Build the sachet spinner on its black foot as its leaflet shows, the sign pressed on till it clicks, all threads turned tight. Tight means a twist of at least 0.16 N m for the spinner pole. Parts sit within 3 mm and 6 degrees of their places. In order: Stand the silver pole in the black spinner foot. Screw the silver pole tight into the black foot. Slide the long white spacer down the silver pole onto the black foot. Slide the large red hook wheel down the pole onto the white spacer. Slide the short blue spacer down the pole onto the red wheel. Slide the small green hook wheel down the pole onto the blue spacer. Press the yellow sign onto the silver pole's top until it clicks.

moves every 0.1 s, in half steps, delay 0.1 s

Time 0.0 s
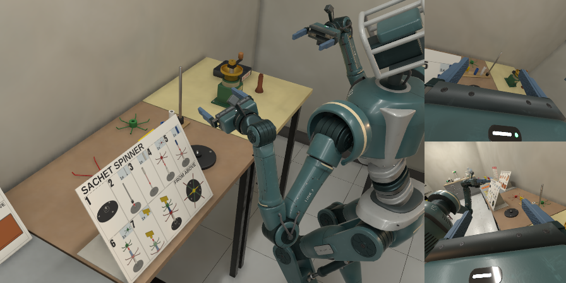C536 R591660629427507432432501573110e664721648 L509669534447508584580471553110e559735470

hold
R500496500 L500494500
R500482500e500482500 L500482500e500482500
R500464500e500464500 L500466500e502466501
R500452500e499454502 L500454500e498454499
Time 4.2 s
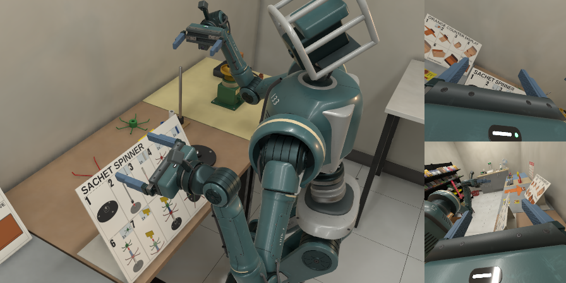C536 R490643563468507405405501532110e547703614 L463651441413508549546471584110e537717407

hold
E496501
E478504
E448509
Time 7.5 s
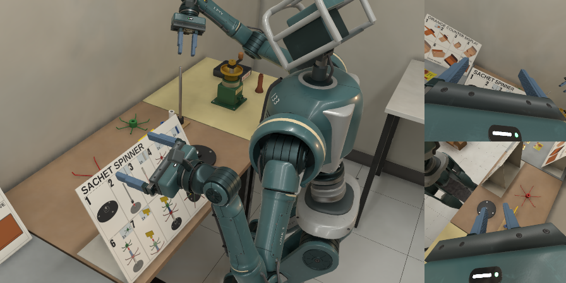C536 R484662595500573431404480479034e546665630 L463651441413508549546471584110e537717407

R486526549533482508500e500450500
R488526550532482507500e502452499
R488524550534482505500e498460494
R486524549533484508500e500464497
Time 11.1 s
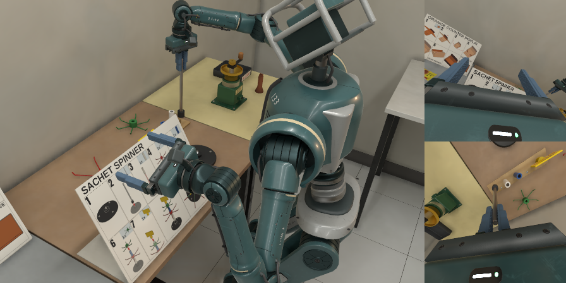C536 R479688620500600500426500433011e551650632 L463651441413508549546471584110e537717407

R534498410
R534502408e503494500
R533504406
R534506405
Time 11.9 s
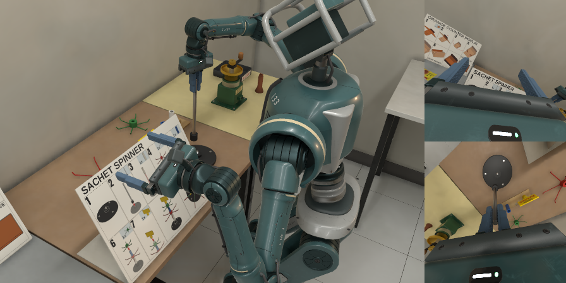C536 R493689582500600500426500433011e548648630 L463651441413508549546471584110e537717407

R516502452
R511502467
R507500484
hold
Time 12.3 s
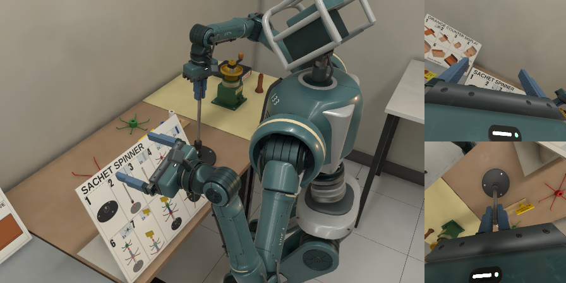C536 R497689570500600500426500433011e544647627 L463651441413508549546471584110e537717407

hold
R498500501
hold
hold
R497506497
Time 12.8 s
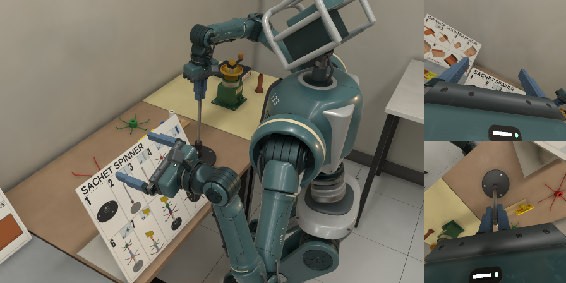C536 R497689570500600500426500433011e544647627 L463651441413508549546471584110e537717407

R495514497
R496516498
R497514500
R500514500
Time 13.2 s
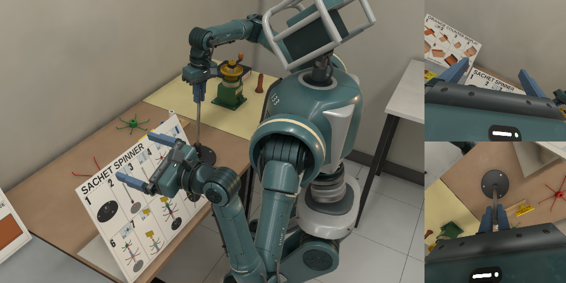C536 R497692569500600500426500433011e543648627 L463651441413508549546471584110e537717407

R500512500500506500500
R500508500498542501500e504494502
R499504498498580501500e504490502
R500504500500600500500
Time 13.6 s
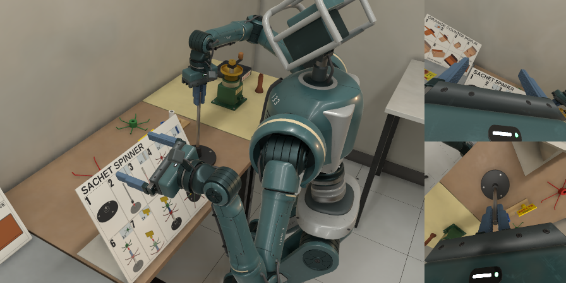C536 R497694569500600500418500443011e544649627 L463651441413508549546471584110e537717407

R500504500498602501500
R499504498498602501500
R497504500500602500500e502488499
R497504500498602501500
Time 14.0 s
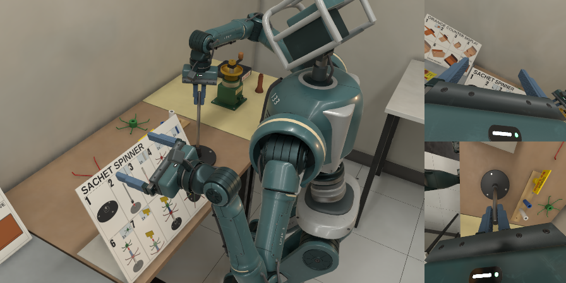C536 R497694569500600500401500514011e544647627 L463651441413508549546471584110e537717407

R499504498498602501500
R497504500498600501500
R497504500498600501500e504486499
R497504500498602501500
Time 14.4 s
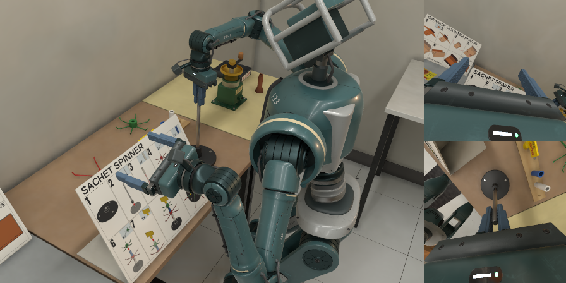C536 R497694569500600500431500573011e544645627 L463651441413508549546471584110e537717407

R497504500498604501500
R497504500498602501500
R497504500498602501500
R497504500498602501500e504486499
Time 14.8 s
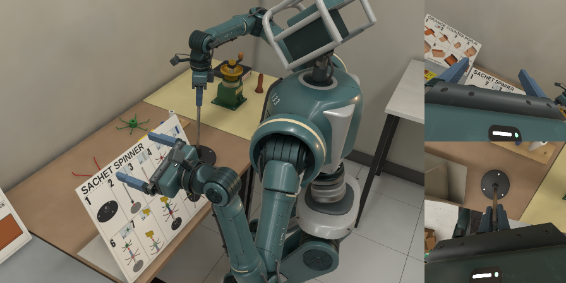C536 R497694569500600500510500600011e545642627 L463651441413508549546471584110e537717407

R497504500498602501500
R497504500500602500500
R497504500500602500500
R497504500500602500500
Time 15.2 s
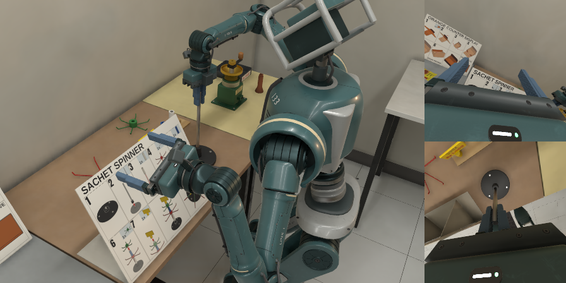C536 R497694569500600500569500572011e546639626 L463651441413508549546471584110e537717407

R497504500500600500500e505482496
R498504501498602501500
R498504501498594501500
R497504500500562500500
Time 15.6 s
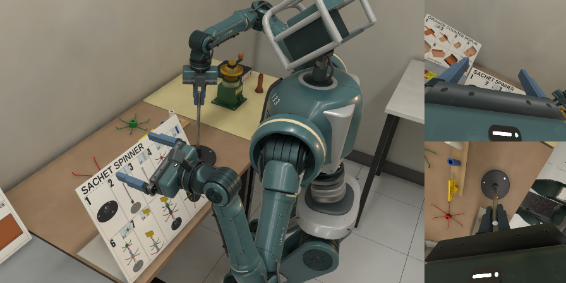C536 R497694569500600500600500496011e547636626 L463651441413508549546471584110e537717407

hold
hold
hold
R498506501498500501510
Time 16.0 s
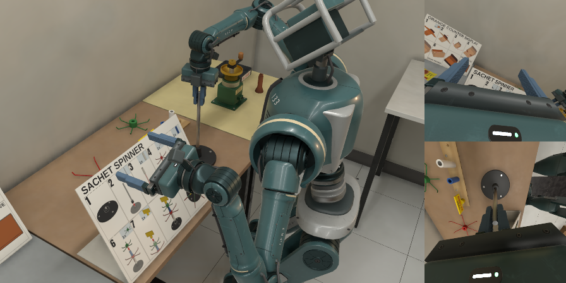C536 R497694569500600500595500469011e547634625 L463651441413508549546471584110e537717407

R498506501498492501500
R498504501500454500500
R500500500500416500500
R502500499500400500500
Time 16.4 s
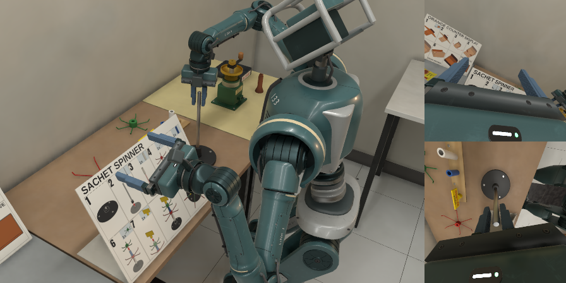C536 R496695569500600500600500493021e547636626 L463651441413508549546471584110e537717407

R500500500501396502500e497510503
R500500500501394502500
R500500500500394500500
R500500500500394500500
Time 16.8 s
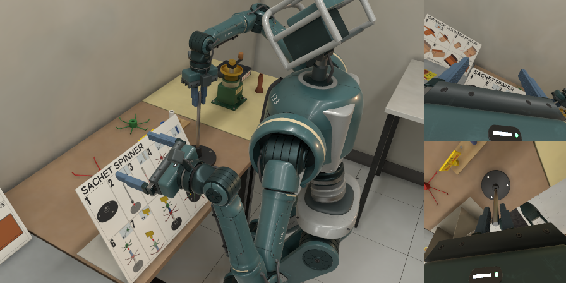C536 R497695569500600500575500566021e546639626 L463651441413508549546471584110e537717408

R500500500500394500500
R500500500500394500500e498508501
R500500500500394500500
R500500500501396502500
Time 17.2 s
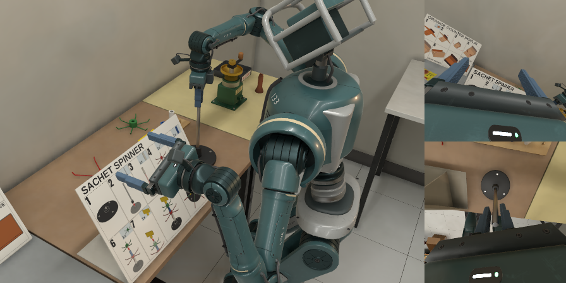C536 R496695569500600499505501600021e545642627 L463651441413508549546471584110e537717407

R500500500501396502500
R500500500500394500500
R500500500500394500500
R500500500500396500500e500504500
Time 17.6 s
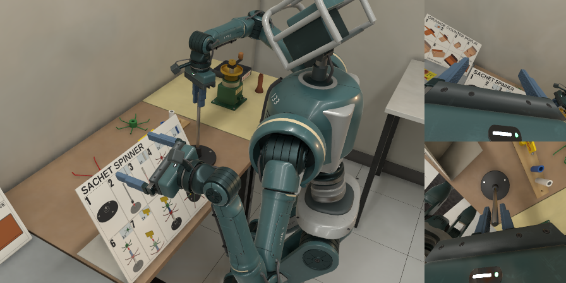C536 R496695569500600500432500574021e545645627 L463651441413508549546471584110e537717407

R500500500500394500500
R500500500500394500500
R500502500500396500500
R500500500501394502500
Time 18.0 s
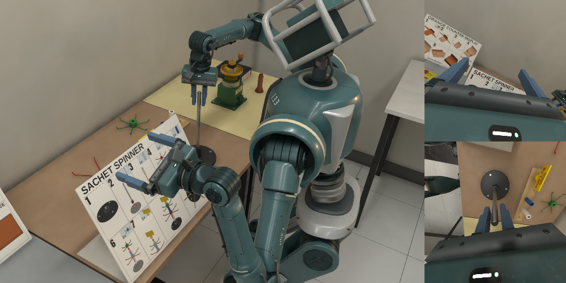C536 R497695569500600499400500503021e544647627 L463651441413508549546471584110e537717407

R500500500501396502500
R500500500500394500500e496506498
R500500500502394499500
R500502500500394500500
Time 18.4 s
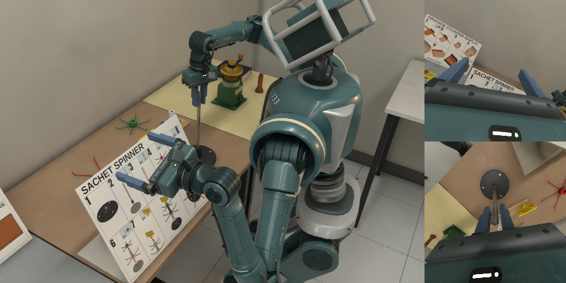C536 R496695569500600499428500430021e544649627 L463651441413508549546471584110e537717407

R500502500500396500500
R500500500500396500500
R500500500500394500500e499502498
R500500500501394502500
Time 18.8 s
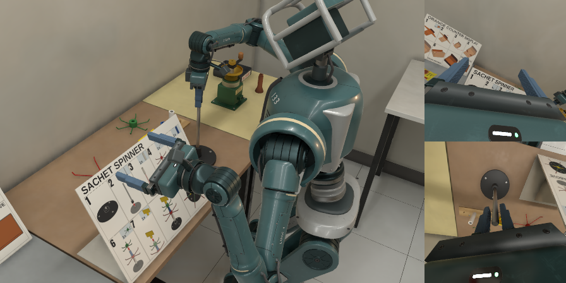C536 R496695569500600499499499400021e543652627 L463651441413508549546471584110e538717408

R500498500501402502479
R500498500500436500500
R500500500500480500500
R500502500500538500500
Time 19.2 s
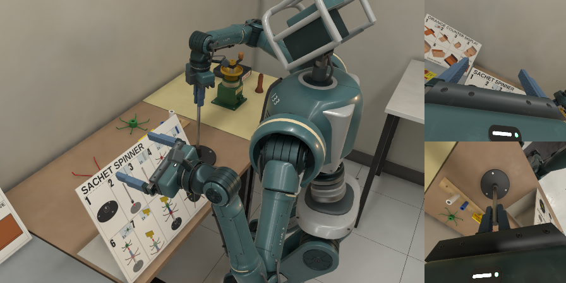C536 R497695569500600499554500416012e543653627 L463651441413508549546471584110e537717407

R498502501500584500500
R500502500500604500500
R500502500500608500500e503486500
R500502500499608498500
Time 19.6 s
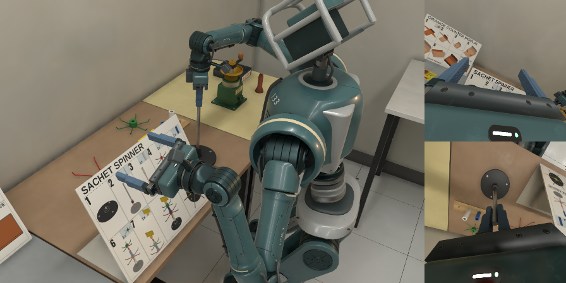C536 R497695569500600500497500400011e543652627 L463651441413508549546471584110e537717407

R500502500499608498500
R500502500499608498500
R500502500497608500500
R499502498497606500500e502490499
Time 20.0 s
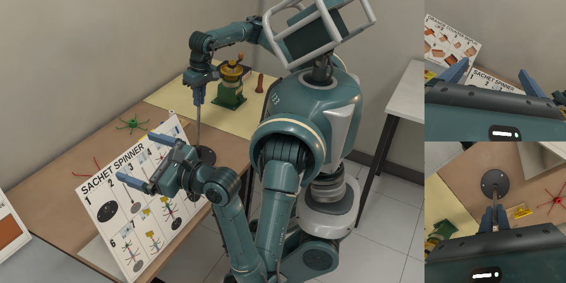C536 R497695569500600500432500427011e543650627 L463651441413508549546471584110e537717407

R499502498497608500500
R499502498498608501500
R499502498498608501500
R499502498498606501500e507484502
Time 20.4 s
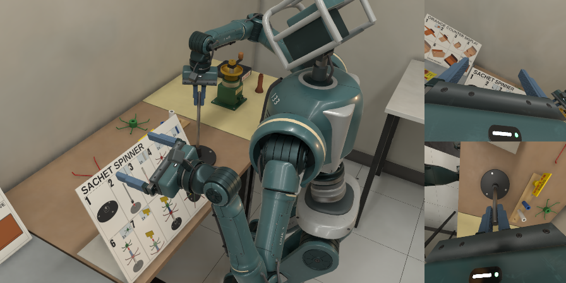C536 R497695570500600501400500510011e544647627 L463651441413508549546471584110e537717407

R499502498498606501500
R499502498498608501500
R497502500498608501500
R497502500498608501500
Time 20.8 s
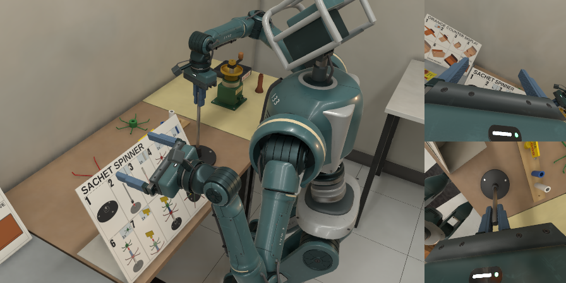C536 R497695569501600500438500578011e544645627 L463651441413508549546471584110e537717407

R497502500498608501500
R497502500500608503500e506486500
R497502500500608503500
R497502500500608503500
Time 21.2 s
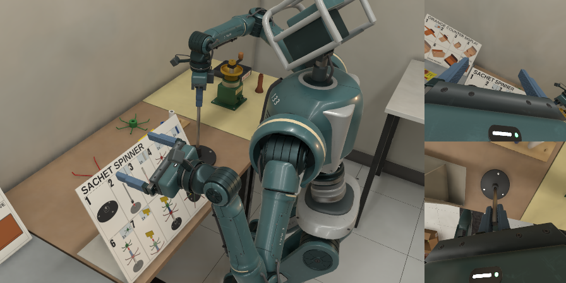C536 R497695569501600500514500599011e545642627 L463651441413508549546471584110e537717407

R497502500500606503500
R497502500500608503500e506480498
R496502501501606502500
R497502500501608502500
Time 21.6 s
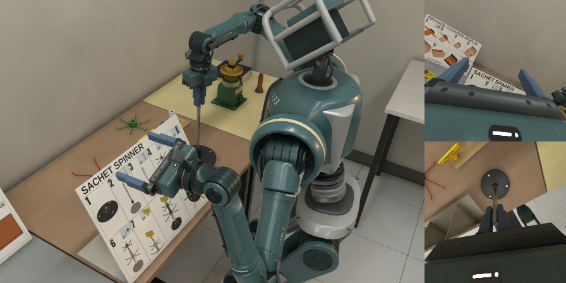C536 R497695569501600499575500566011e546639626 L463651441413508549546471584110e537717407

R498502501501608502500
R498502501500608500500
R498502501500600500500
R498502501500564500500
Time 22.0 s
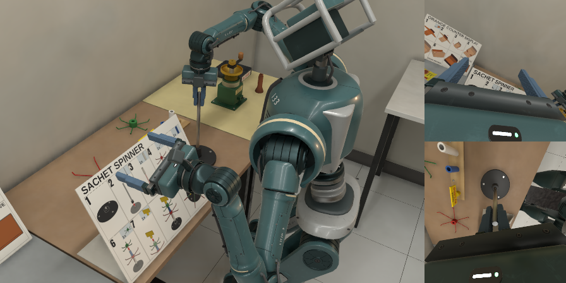C536 R497695569500600499598500481011e546636626 L463651441413508549546471584110e537717407

R498502501500522500500
hold
hold
R498502501500498500510
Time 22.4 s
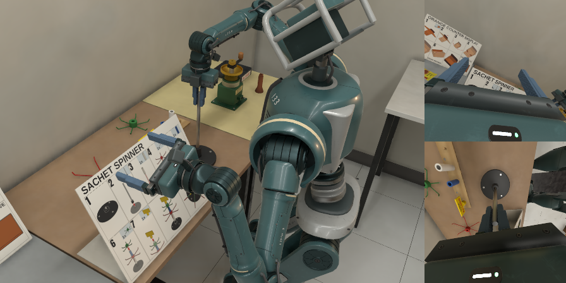C536 R497695569500600499593500463011e547635626 L463651441413508549546471584110e537717407

R498502501500490500500
R498502501500452500500
R500500500501414502500
R500500500501396502500e498506501
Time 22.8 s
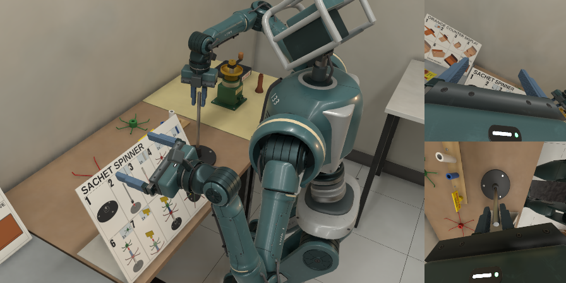C536 R496695569500600499597500478021e546636626 L463651441413508549546471584110e537717407

R500500500500394500500
R500498500500394500500
R500500500500392500500
R500500500500394500500
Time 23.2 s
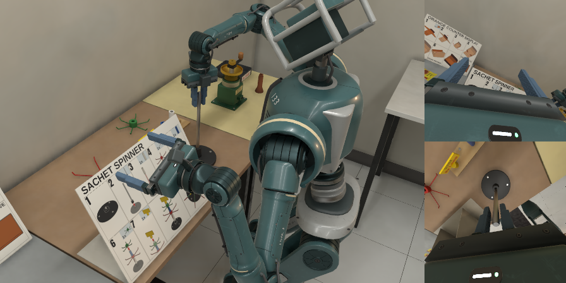C536 R496695569500600499578500562021e546639626 L463651441413508549546471584110e537717407

R500500500501394502500
R500500500501394502500
R502500499500392500500e498508501
R500500500500394500500
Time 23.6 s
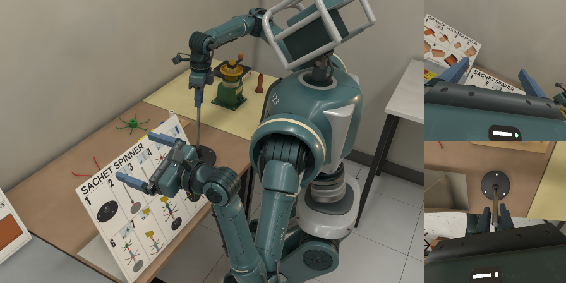C536 R496695569500600500510500600021e545642627 L463651441413508549546471584110e537717407

R500500500500394500500
R500502500500392500500
R500502500500392500500
R500500500501392502500e497508500
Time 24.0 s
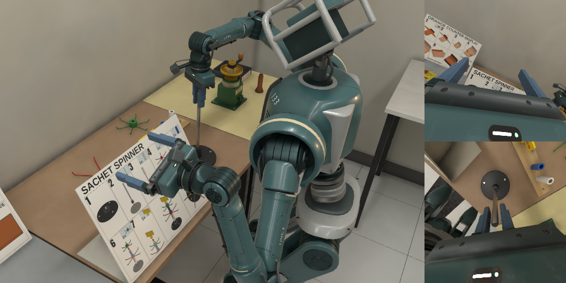C536 R496695569500600499435500576021e545645627 L463651441413508549546471584110e537717407

R500500500501394502500
R500500500500394500500
R500500500500394500500
R500500500500392500500e500504500
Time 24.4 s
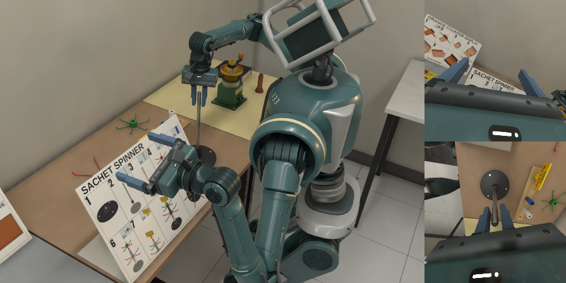C536 R497695569500600500401500516021e544647627 L463651441413508549546471584110e537717408

R500500500500394500500
R500500500500396500500
R500500500500394500500
R500500500501392502500
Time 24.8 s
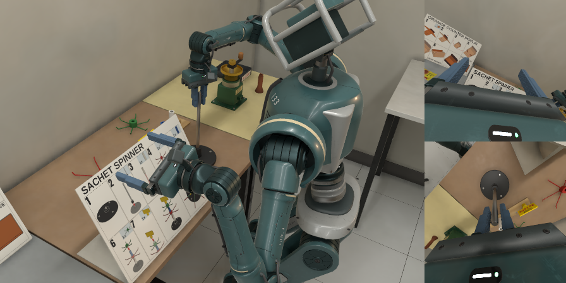C536 R496695569500600499420499440021e544649627 L463651441413508549546471584110e537717407

R500500500501392502500
R500500500502392499500e496506498
R500500500502394499500
R500500500500396500500
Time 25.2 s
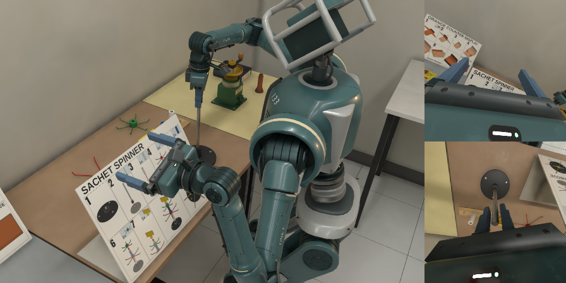C536 R496695569500600500499500400021e543651627 L463651441413508549546471584110e537717407

R500500500500400500479
R500500500500434500500
R500500500500482500500
R500500500500538500500e504488502
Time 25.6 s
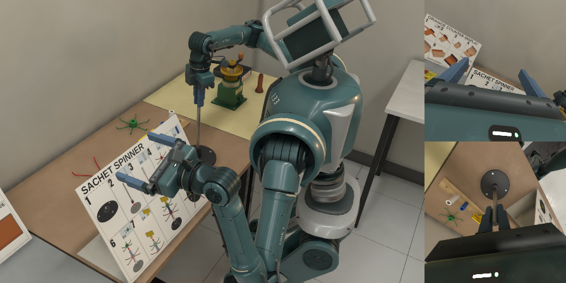C536 R497695569500600499554499416012e543653627 L463651441413508549546471584110e537717408

R500500500500584500500
R500500500500604500500
R500500500500606500500
R500500500500608500500
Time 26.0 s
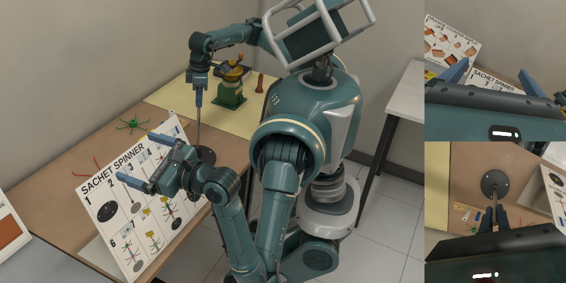C536 R497695569500600500496500400011e543651627 L463651441413508549546471584110e537717407

R500500500500608500500
R500500500500608500500
R500500500500608500500e503486500
R500500500500608500500
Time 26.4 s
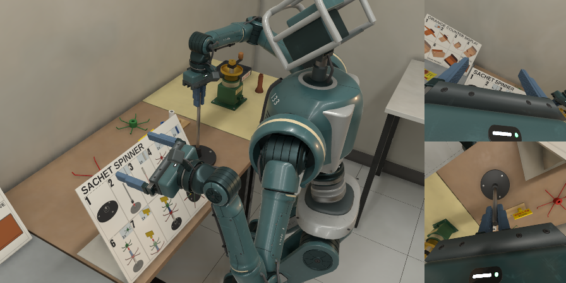C536 R497695569500600500425500434011e543650627 L463651441413508549546471584110e537717407

R499500498498608501500
R499500498498606501500
R499500498498606501500e504484499
R499500498498608501500
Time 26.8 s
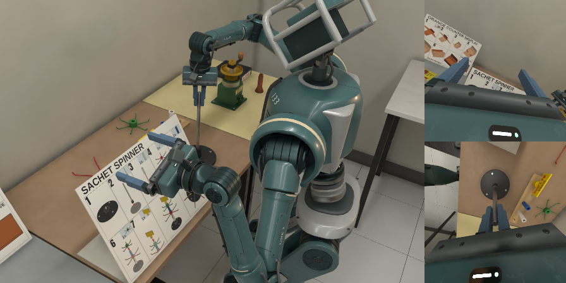C536 R497695570500600500400500508011e544648627 L463651441413508549546471584110e537717408

R499500498498610501500
R499500498498610501500
R497500500498606501500
R497500500498606501500
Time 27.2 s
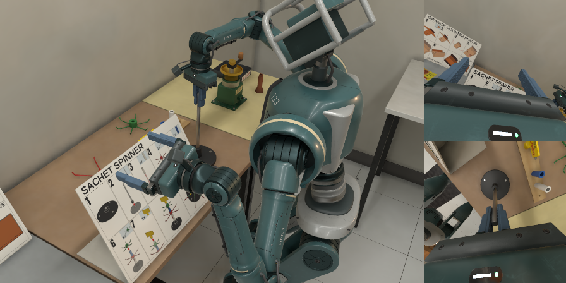C536 R497695569500600500438500578011e545645627 L463651441413508549546471584110e537717407

R497500500498608501500
R497500500498608501500e504484499
R497500500498608501500
R497500500498608501500
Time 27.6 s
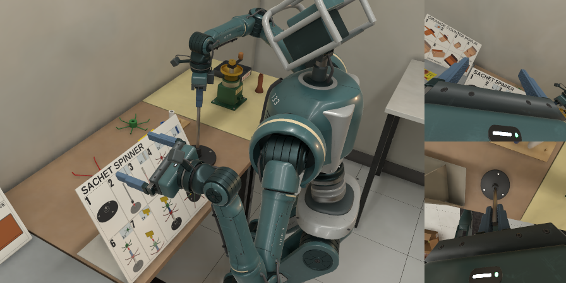C536 R497695569501600500515500599011e545643627 L463651441413508549546471584110e537717407

R497500500500608500500
R497500500500608500500
R496500501498606501500e505480496
R496500501500606500500
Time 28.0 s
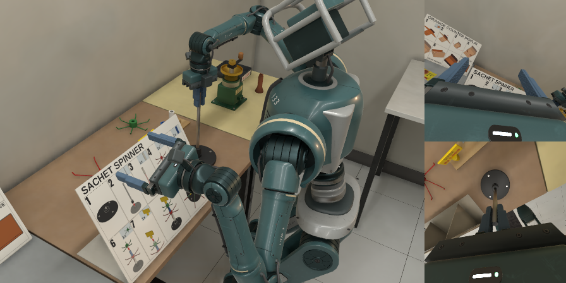C536 R497695569500600500581500558011e545640627 L463651441413508549546471584110e537717407

R498500501500608500500
R498500501500610500500
R498500501500600500500
R498500501500562500500
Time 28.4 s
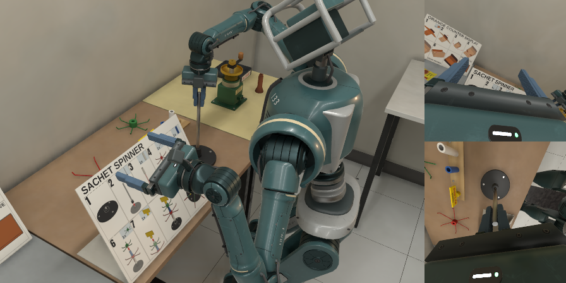C536 R497695569500600500598500481011e546636626 L463651441413508549546471584110e537717407

R498500501500522500500
hold
hold
R498500501500500500510
R498500501500492500500
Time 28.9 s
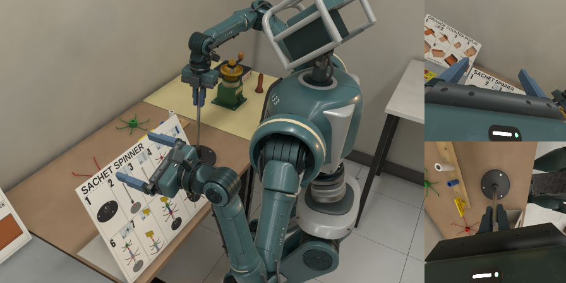C536 R497695569500600500593500464011e546636625 L463651441413508549546471584110e537717407

R500500500500454500500
R500500500500414500500
R500502500500394500500
R500500500500394500500e498512504
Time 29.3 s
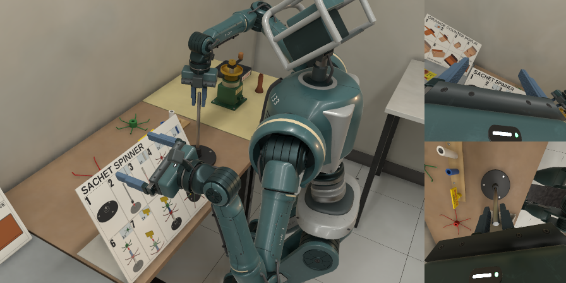C536 R497695569500600500600500496021e546637626 L463651441413508549546471584110e537717407

R500500500500394500500
R500500500501392502500
R500502500501392502500
R500500500500394500500e500508503
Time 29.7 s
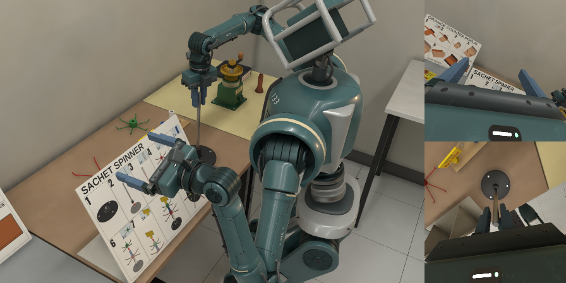C536 R496695569500600500572500570021e545640627 L463651441413508549546471584110e537717407

R500500500500394500500
R500500500500394500500
R500500500500394500500
R500500500500394500500
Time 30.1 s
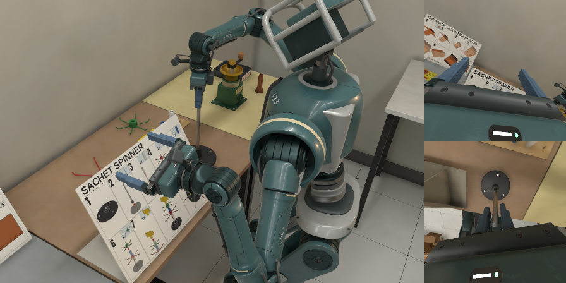C536 R496696569500600500500500600021e545643627 L463651441413508549546471584110e537717407

R500500500500392500500
R500500500500394500500e501504502
R500500500500392500500
R500500500501394502500
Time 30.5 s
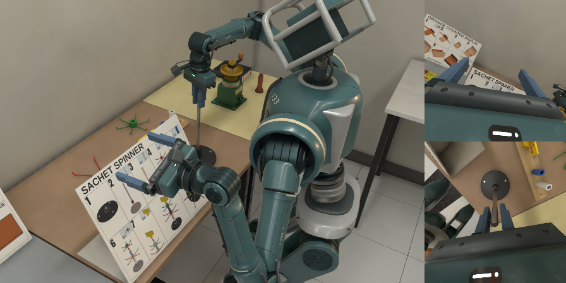C536 R496696569500600500427500569021e544645627 L463651441413508549546471584110e537717407

R500500500500394500500
R500500500500394500500
R500500500500392500500
R500500500500392500500e497506500
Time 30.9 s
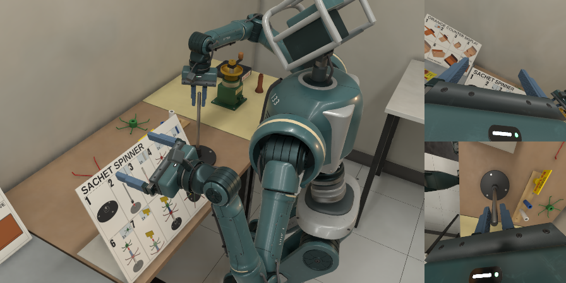C536 R496695569500600500400500496021e544648627 L463651441413508549546471584110e537717407

R500500500500392500500
R500500500501394502500
R500502500501394502500
R502500499500394500500
